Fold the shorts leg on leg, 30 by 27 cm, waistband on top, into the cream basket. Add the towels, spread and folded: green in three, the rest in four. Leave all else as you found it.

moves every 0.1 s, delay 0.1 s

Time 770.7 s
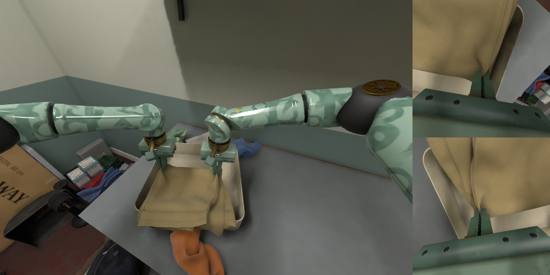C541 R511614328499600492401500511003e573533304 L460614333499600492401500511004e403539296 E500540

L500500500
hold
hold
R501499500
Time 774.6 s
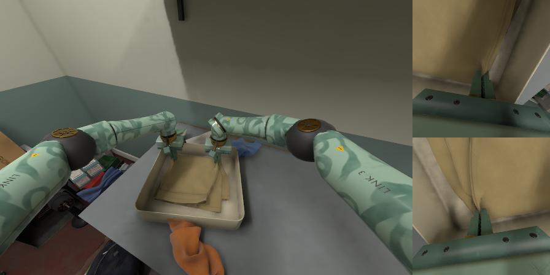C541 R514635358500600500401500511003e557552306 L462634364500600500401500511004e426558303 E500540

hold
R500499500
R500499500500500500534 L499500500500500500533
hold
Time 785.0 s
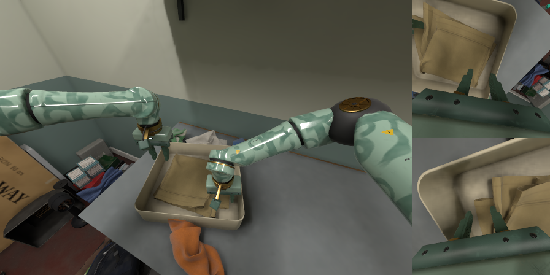C541 R519632312513599499401513511040e573539305 L459601336500600500401500510037e401533294 E500540

R503455498500503504500
R508455496501504506500 L500499499
R512458495501504508500
R516471493500504506500
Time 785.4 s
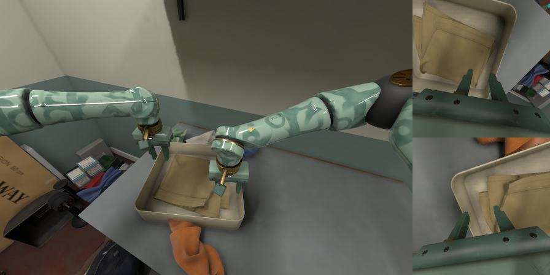C541 R521613311507600499401507514055e581527302 L459601335500600499401500510037e401533294 E500540

R520485492500504504500
R525492490500504502500
R530495487500503500500
R536496485500503499500
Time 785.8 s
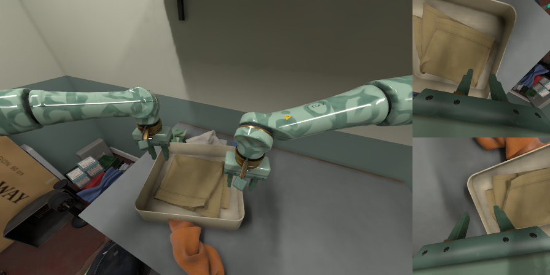C541 R528605309500600500402500520055e596523295 L459601335500600500401500510037e401533294 E500540

R541497483499503499500
R546497481499503500500
R548498480500503500500
R539499484
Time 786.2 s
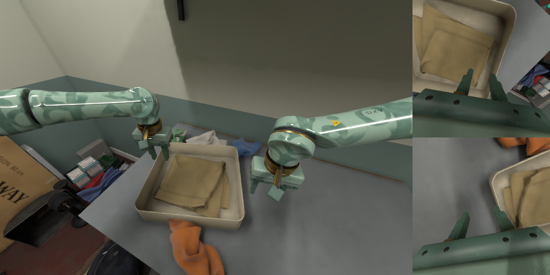C541 R547603301500600500403500524055e612522283 L459601335500600500401500510037e401533294 E500540

R527500488499501499500
R514500494
hold
hold
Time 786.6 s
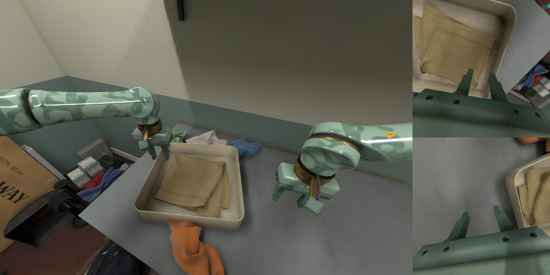C541 R559603296500600500404500526055e623524272 L459601335500600500401500510037e401533294 E500540

hold
hold
B497497495
B491491487
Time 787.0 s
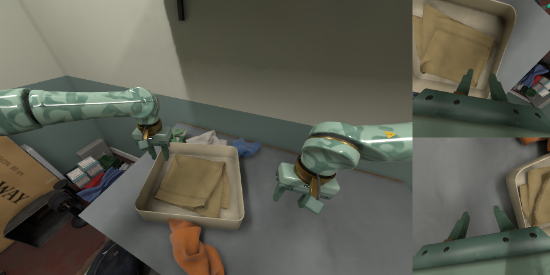C541 R559603296500600499404500526055e623524272 L459601335500600500401500510037e401533294 E500540

B485486479
B479481471
L501499498 B474476464
B470472458
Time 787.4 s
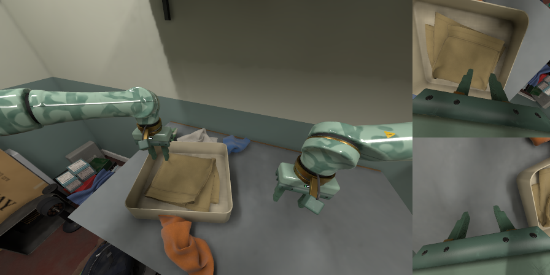C541 R559603296501600499404501526055e623524272 L459601335500600499401500510037e401533294 E500540

B466470453
B464468450
B463467449
B463467450
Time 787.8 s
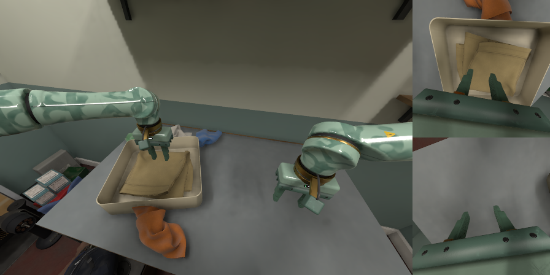C541 R559603296500600499404501526055e626524267 L459601335500600499401500510037e404533294 E500540

B465469452
B468471456
B472475461
B477479468
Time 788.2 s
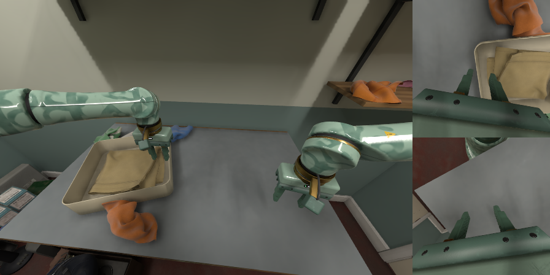C541 R559603296500600500404500526055e625524269 L459601335500600500401500510037e403533294 E500540

B483484475
B489489484
B495495493
hold
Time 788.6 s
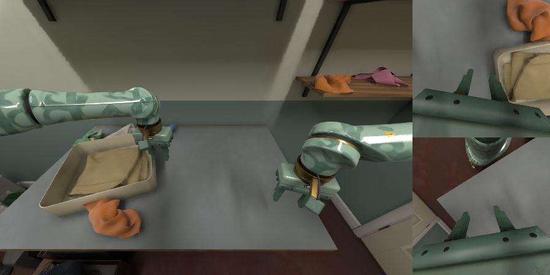C541 R559603296500600500404500526055e623524272 L459601336500600500401500510037e400533294 E500540

hold
hold
hold
L495500487500502500510
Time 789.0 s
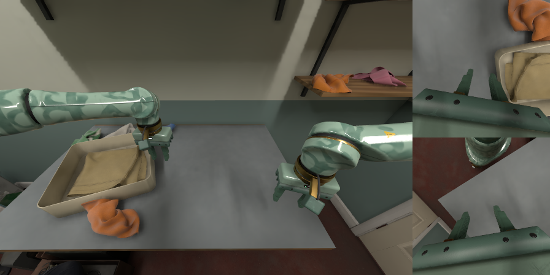C541 R559603296500600499404501526055e623524272 L459601335500600500401500510037e401533294 E500540

L488501473500504501500
L483503461501506501500
L481506454500507501500
L482509454500508501500
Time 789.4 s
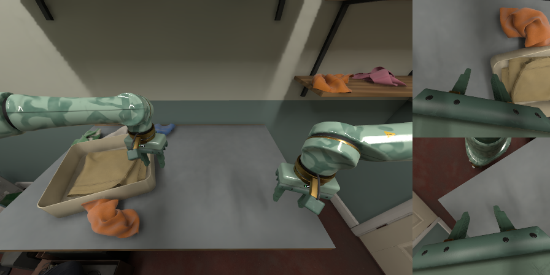C541 R559603296500600499404501526055e623524272 L456602328499600500401499515047e394533289 E500540

L483512456500508501500
L485514459500508501500
L486516463499508502500
L489519466499509502500
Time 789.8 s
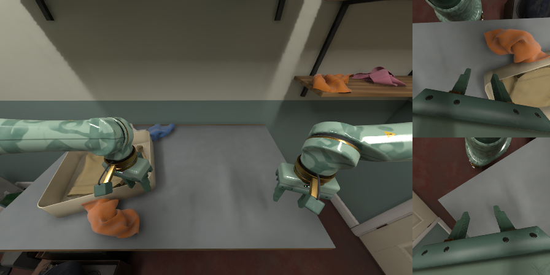C541 R559603296500600499404500526055e623524272 L447607307498600502404498528047e382536279 E500540

L491522470500510501500
L492530473500511501500
L494535477500512502500
L496531484500510501500
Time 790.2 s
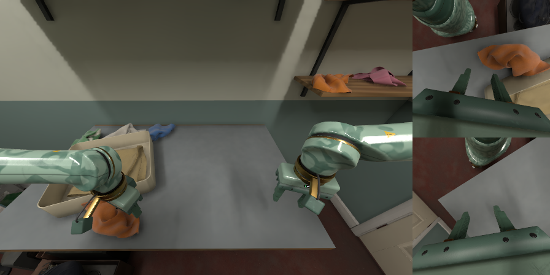C541 R559603296500600499404500526055e623524272 L443617294497600502409496542047e378543274 E500540

L499522491501506500500
L499511495501503500500
L500503498500501500500
hold
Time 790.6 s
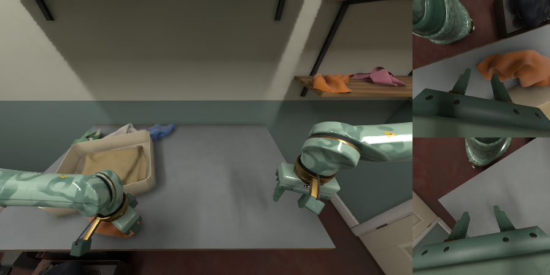C541 R559603296500600499404501526055e623524272 L442628289496600503414495551047e377549273 E500540

hold
L500503500
L500509500
L500514499
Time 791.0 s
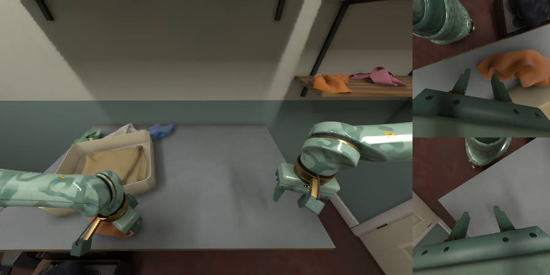C541 R559603296500600499404501526055e623524272 L442628289496600503414495551047e377549273 E500540

L501517499
L501518499
L501518500
L500514500
